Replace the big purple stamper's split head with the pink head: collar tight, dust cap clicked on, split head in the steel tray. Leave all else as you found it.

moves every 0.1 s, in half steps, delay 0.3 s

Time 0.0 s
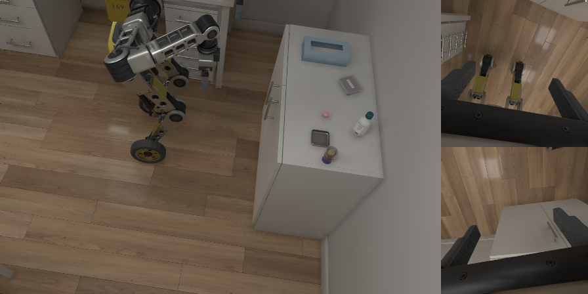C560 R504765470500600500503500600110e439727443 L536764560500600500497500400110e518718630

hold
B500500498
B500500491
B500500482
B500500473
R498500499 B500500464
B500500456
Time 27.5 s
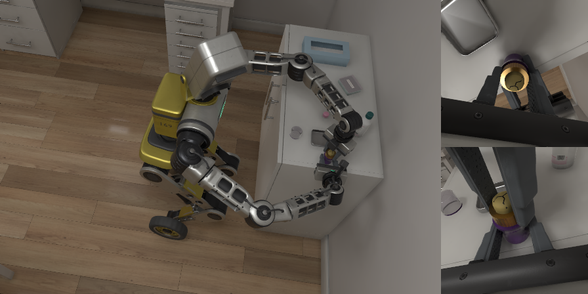C560 R628825424516539591598500482038e551796351 L627817421500600500578500437037e592765484

L500500500502398501510
L500500500502436501509
L500500500500478500500
hold
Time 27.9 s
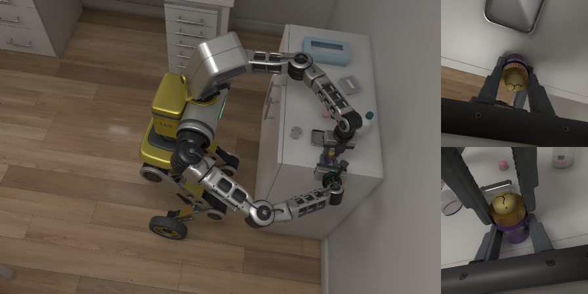C560 R628825424516539591598500482038e551796351 L627817421500600500599500512047e592764484

L499500502500508500500
L500500500500546500500
L500500500500588500500
L500500500500608500500e500500500
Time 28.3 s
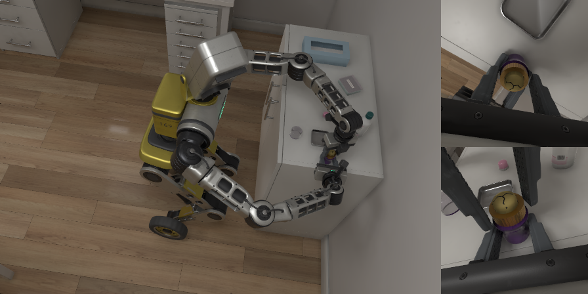C560 R628825424517539591598500482038e551796351 L627817421500600500598500520046e592764484

L500500500500610500500
L500498500500610500500
L500500500500612500500
L500500500500612500500e500500500
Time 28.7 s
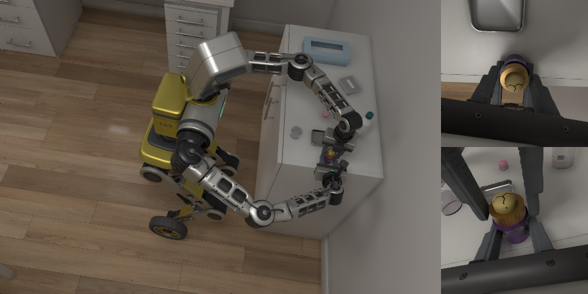C560 R628825424517539591598500482038e551796351 L627817421500600500591500458046e592764484

L500500500500610500500
L500500500500610500500
L500502500500610500500e501500498
L502500501500610500500
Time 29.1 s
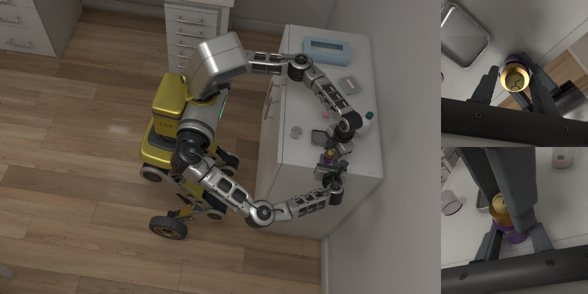C560 R628825424517539591598500482038e551796351 L627816421500600500520500402046e592765484

L500498500500610500500
L500500500500610500500
L500500500500612500500e500500500
L500500500500612500500
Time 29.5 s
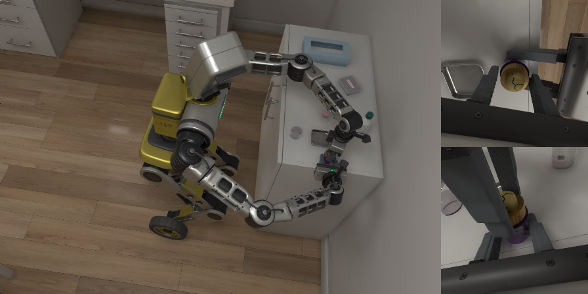C560 R628825424517539591598500482038e551796351 L627817421500600500441500419046e592766484

L500500500500610500500
L500502500500610500500
L500500500500604500500e499500502
L500500500500564500500
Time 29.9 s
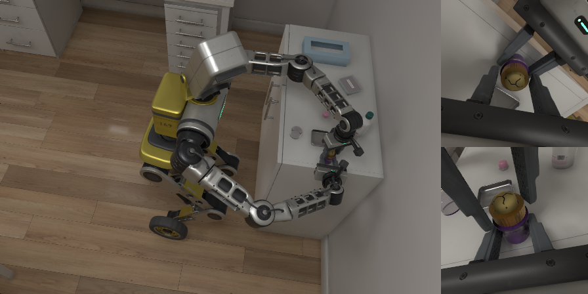C560 R628825424517539591598500482038e551796351 L627817421500600500401500490046e592767484

L500500500500522500500
hold
L500500500500500500460
L500498500500500500460
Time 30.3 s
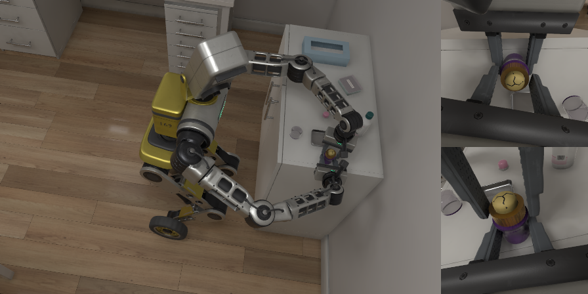C560 R628825424517539591598500482038e551795351 L627817421500600500408500539046e592767484

L500498500500500500460
L500500500500500500490
R500500500 L500500500500500500490
L500500500500500500490
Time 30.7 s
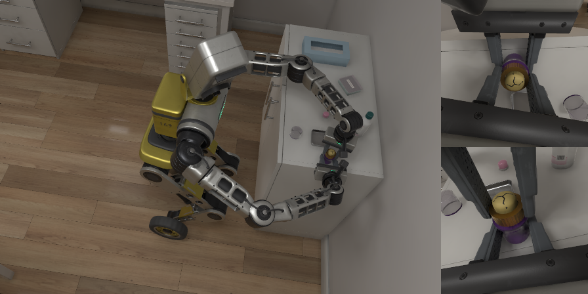C560 R628825424517539591598500482038e551795351 L627817421499600500408499539037e592767484

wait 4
L500498500500454500500
L500498500500406500500
L500500500500390500500e499492502
L500500500500390500500
L500498500501390498500
L500498500502390501500
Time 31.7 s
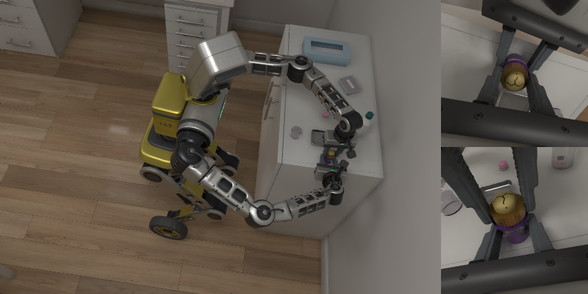C560 R628825424517539591598500482038e551796351 L627817421500600500401499485037e592766484

L500500500502388501500e498494495
L500500500500388500500
L500498500501390498500
L502498501500390500500
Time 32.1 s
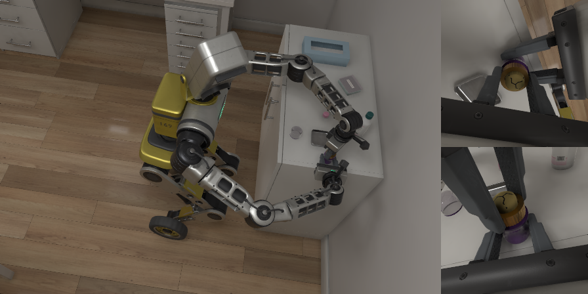C560 R628825424517539591598500482038e551796351 L627816421499600500436499423037e592766484

L502500501500388500500e500494500
L502500501502388501500
L500500500502390501500
L500500500502390501500e497496501
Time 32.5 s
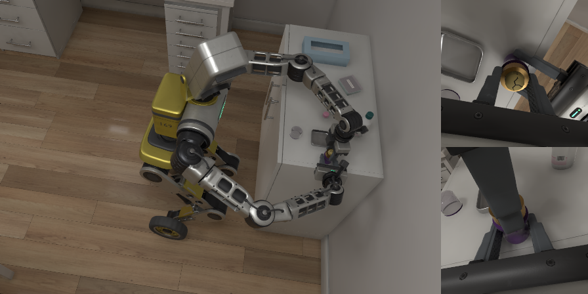C560 R628825424517539591598501482038e551796351 L627817421500600499525499403037e592765485

L501500503502390501500
L501498503502388501500
L499500502502388501500e497494501
L500500500500396500510
